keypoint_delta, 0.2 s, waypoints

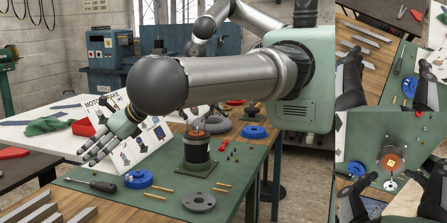R 86 343 1077, -1 100 0, 100 1 3, 58, tips 0 -39 136, 23 100 132, 0 37 137, -23 102 129. L -218 340 858, -75 62 23, 20 -12 97, 126, tips 0 76 145, 23 -74 147, 0 -74 147, -23 -74 147. Base. Camera 543, -1 28 96, 100 5 0

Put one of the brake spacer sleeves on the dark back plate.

R500500500492500500507501500t500494504i500503497m500506503r500500500 L500500500 B501500500
